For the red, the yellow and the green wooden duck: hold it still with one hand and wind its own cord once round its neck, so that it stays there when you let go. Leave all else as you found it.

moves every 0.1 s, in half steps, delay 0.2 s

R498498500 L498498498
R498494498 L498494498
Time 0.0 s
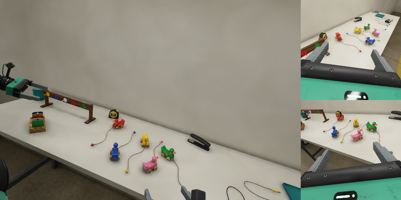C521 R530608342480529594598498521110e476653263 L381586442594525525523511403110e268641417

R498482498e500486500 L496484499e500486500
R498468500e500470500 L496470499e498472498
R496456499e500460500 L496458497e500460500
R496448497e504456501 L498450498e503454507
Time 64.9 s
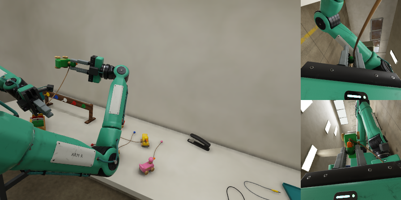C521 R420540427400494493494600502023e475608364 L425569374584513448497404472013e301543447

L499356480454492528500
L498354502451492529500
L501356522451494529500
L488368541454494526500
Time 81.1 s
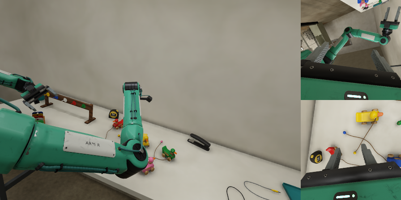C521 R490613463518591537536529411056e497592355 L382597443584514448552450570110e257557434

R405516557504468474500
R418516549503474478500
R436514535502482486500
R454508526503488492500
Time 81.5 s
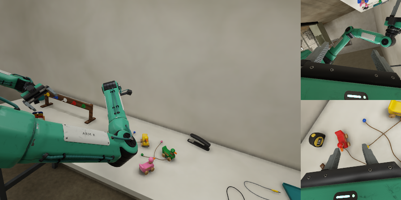C521 R470617476525586544561521424056e487592366 L382597443584514448552450570110e257557434

R476502513503494496500
hold
hold
hold
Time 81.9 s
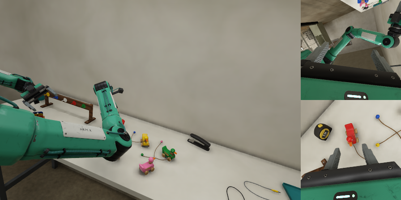C521 R463618480526585546566519428056e484592370 L382597443584514448552450570110e257557434

hold
R500500498
R500504500500500500497
R503514507
R506526513
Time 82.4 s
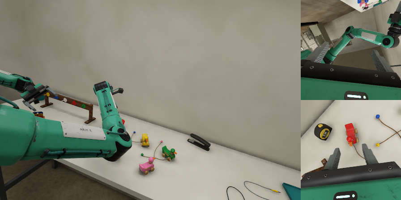C521 R464618480526585547566519428056e484592370 L382597443584514448552450570110e257557434

R507540519
R509548524500498498493
R512552526
R515550524502500500497
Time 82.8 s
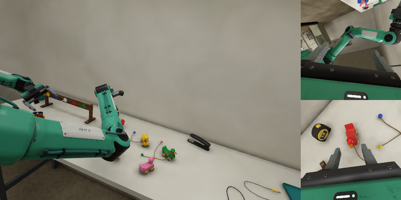C521 R465625484526585546566519428046e481594371 L382597443584514448552450570110e257557434

R511542520
R508528513
R507516507
R504508503
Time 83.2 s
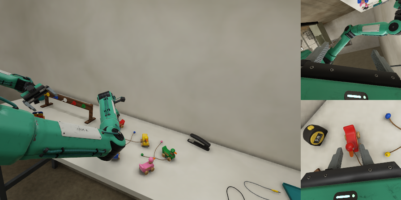C521 R467636489526585547567519428043e477595373 L382597443584514448552450570110e257557434

R502502500
hold
hold
R500498498500500500460
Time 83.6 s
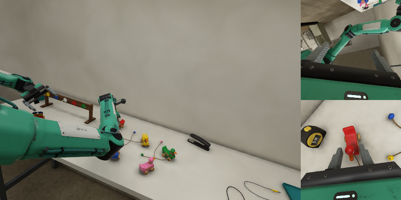C521 R468638490526584547567519428043e476596374 L382597443584514448552450570110e257557434

R500498498500500500460
R500498498500500500461
hold
hold
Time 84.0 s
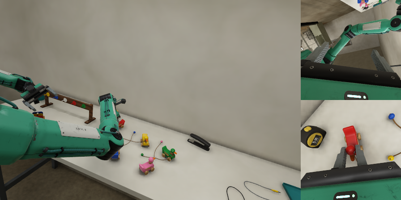C521 R468638490526585547567519428023e476596374 L382597443584514448552450570110e257557434

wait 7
R501498496
hold
hold
R501474494
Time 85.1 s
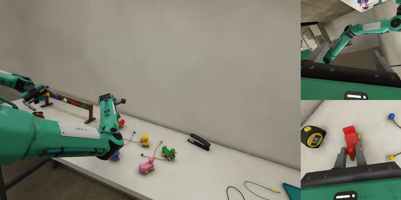C521 R468638490526585547567519428023e476596374 L382597443584514448552450570110e257557434

R498450488
R495422481
R492408473
R486400458505498505500
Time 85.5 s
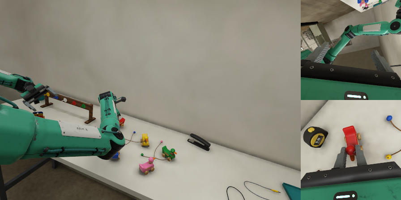C521 R468631489526585547567519428023e479593373 L382597443584514448552450570110e257557434

R478402442511494510500
R472410427517492519500
R468420414524488528500
R467430406529486535500
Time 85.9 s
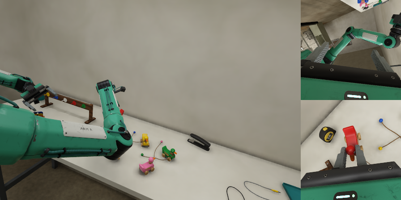C521 R463610479521583553568527431023e489591365 L382597443584514448552450570110e257557434

R465432406533486537500e543540401
R465436408533484539500e535540398
R465438410532484543500
R466434414532484545500
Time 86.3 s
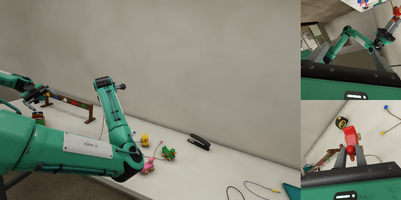C521 R456595459495570571563557447023e499599344 L382597443584514448552450570110e257557434

R467430422530484543500
R471420439528484543500
R476410458528484545500e498518455
R475402474526484544500e488522482 L507498497
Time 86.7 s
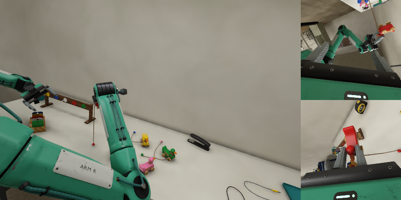C521 R449581442467547582546584470023e503603325 L382597443584514448552450570110e257557434

R472402484524486542500 L513494494
R462412484520488539500 L522492491
R453422479519488537500 L526490488
R443432473517490533500 L531492484
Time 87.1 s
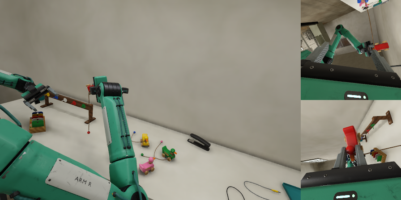C521 R441559437446515583515598492023e500607323 L385596442584514448552450570110e259557435

R441438473514490530500 L531496484
R443448475510492526500e457534532 L532498487
R449458478509492522500 L532500487
R458468482508494517500 L528504488
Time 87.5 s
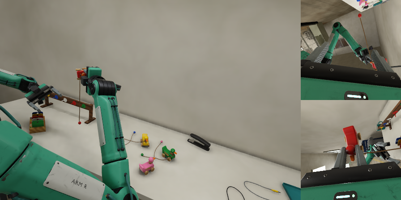C521 R431547432440496580495600502023e492614329 L391596439584514448552450570110e263558437

R466474485506496513500 L524506489
R475480488 L518504490
R483486489501498504500 L513502492
R491492493
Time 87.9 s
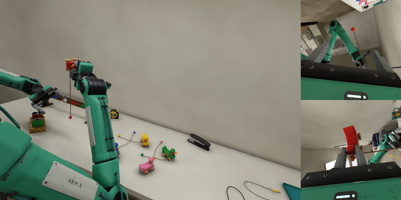C521 R422541429438485577483598506023e487618333 L397597437584514448552450570110e267559439

hold
hold
hold
hold
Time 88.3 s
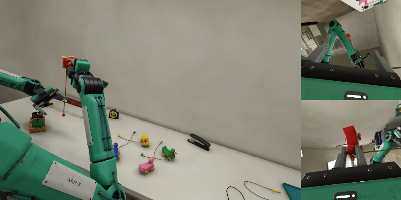C521 R421539428438484577482598506023e486619334 L398597437584514448552450570110e268560439

hold
hold
hold
hold
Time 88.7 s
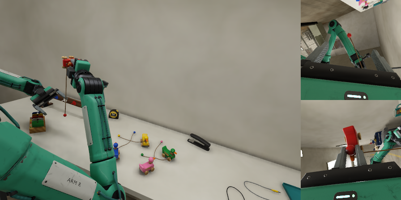C521 R421539428438484577482598506023e486618334 L398597437584514448552450570110e268560439

hold
hold
hold
L516504490
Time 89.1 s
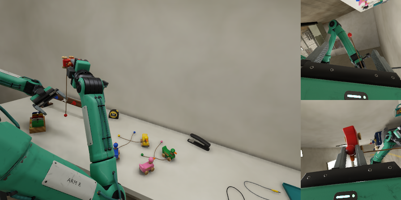C521 R421539428438484577482598506023e486618334 L398597437584514448552450570110e268560439

L531510478
L547514468
L558516462500500500479
L565518457
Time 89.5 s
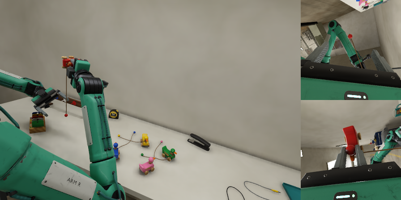C521 R421539428438484577482598506023e486618334 L404599433584514448552450570110e273562441

L567516457500500500460
L558512462500498500476
L545508468500498500493
L529502478
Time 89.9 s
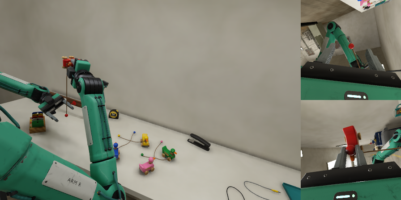C521 R421539428438484577482598506023e486618334 L417603425584513447552450570065e284567443

L518500485
L509500491
hold
hold
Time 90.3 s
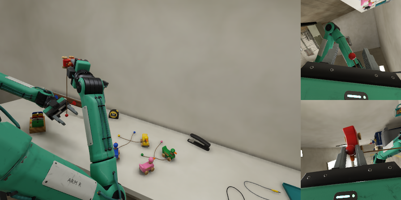C521 R421539428438484577482598506023e486618334 L423604421584513448551450570062e289569444

L498498500500500500460
L498498498500500500460
L498498498500500500460
L498498498500500500471
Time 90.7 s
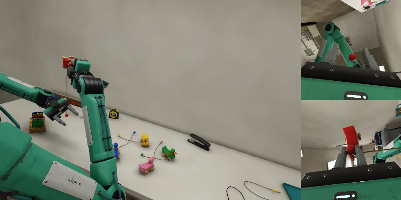C521 R421539428438484577482598506023e486618334 L424604421584513448551451570030e289569444

hold
hold
hold
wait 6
L511496520507502495500e518494505
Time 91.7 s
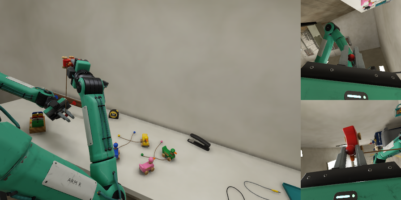C521 R421539428438484577482598506023e486618334 L424604421584514448551451570013e289569444

L526490542516502490500e533494507
L543478567524504487500
L554466585529504482500
L561450594535504479500
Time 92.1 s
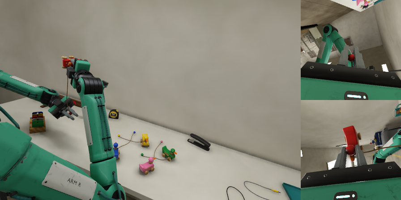C521 R421539428438484577482598506023e486619334 L429602430584514447549440563013e295567445

L566434599540504476500
L567416595542506474500
L566406587542506474500
L566392572545504472500
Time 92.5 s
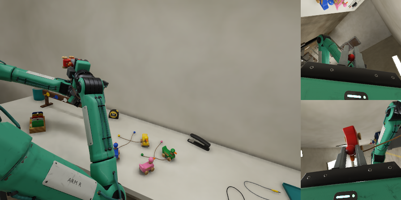C521 R421539428438484577482598506023e486619334 L445586454584514447537415537013e312564446

L563382556545504472500
L553372538545506472500
L543366526545506472500e577434483
L524358518547506470500e555428484
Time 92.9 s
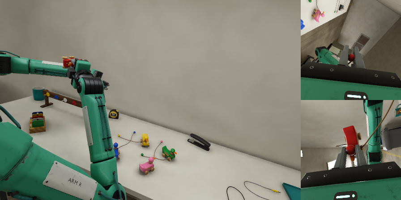C521 R421539428438484577482598506023e486619334 L457564464584514447522403509013e331554444

L505354507547506470500e536430489
L491354491549506469500e509434493
L481358475549508469500
L456368471547508470500
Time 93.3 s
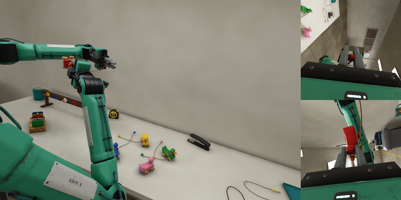C521 R421539428438484577482598506023e486619334 L460533466584514448499404473013e338538441

L429376471542508474500
L408392468538506475500
L399400455538506475500
L400416435542508474500
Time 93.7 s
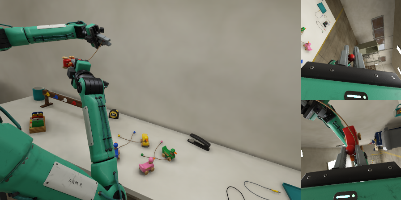C521 R421539428438484577482598506023e486619334 L447506460584514448479420444013e323527443

L410426412545508472500e403480502
L425444392545508472500
L437458376546510472500
L445480367547510470500
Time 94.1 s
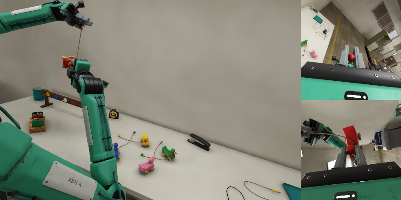C521 R421539428438484577482598506023e486619334 L428490443585513449462448423013e301522444

L450500361549510471500
L455524364549510471500e448512494
L461542367549510471500e456516496
L468562374549508471500
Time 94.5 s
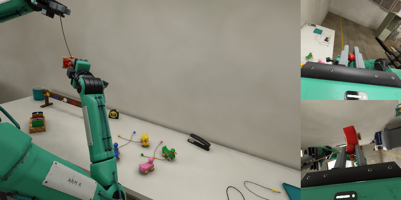C521 R421539428438484577482598506023e486619334 L417490414584514448449489415013e287523443

L475582381549508469500
L481600396549510469500
L484614413549510471500
L492626430551510471500
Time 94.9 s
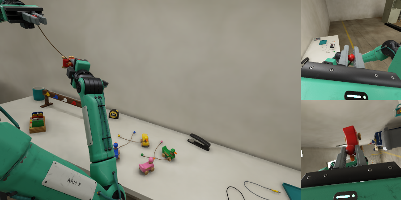C521 R421539428438484577482598506023e486618334 L411507389585513448447532422013e281529443

L497632449551508469500
L502638472551508469500e507580507
L505640495553508469500e501606504
L507638519553508469500e499650494
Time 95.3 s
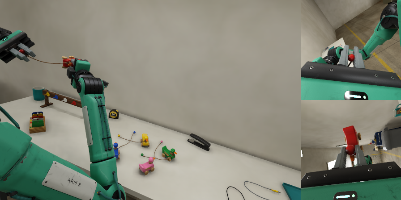C521 R421539428438484577482598506023e486619334 L411536378584513448455570445013e281542444

L510632540553508467500e496676475
L515624561553508467500e494676459
R498496498502500500500 L523614576555508468500e499656449
L529600591555508468500e513630449
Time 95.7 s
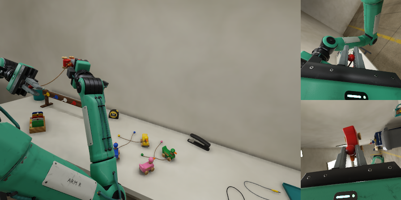C521 R421539428438484577482598506023e486619334 L414565387584513448473594481013e280576440

L535586604555508468500e527602455
L534562602549506471500e537568469
L531538591542506474500e541542484
L524520568531504480500
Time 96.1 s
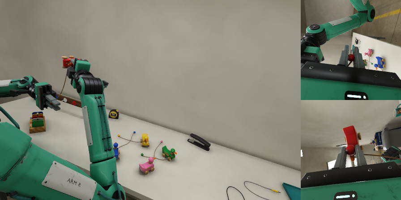C521 R421539428438483577482598507023e486619334 L421584408584513447497598519013e284599430

L516508545522502489500
L507502521511500494500
L501498506
hold
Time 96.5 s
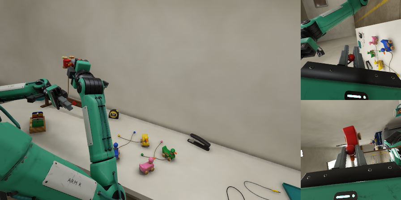C521 R421539428438483576482598507023e486619334 L425587419584513447507593536013e290603429

hold
hold
hold
hold
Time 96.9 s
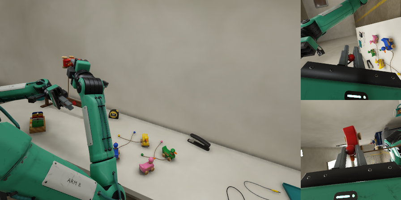C521 R421539428438483577482598507023e486619334 L425587419584513447508593535013e290603429

hold
hold
hold
hold
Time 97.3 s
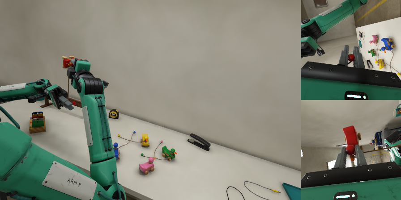C521 R421539428438483577482598507023e486619334 L425587419584513447508593535013e290603429

hold
L498498498500500500540
L498498498500500500540
L498498498502500500531
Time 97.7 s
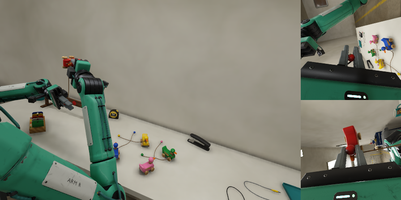C521 R421539428438483577482598507023e486619334 L425587419584513447508593535025e290603429

hold
L498498498500500500500
hold
L487498494
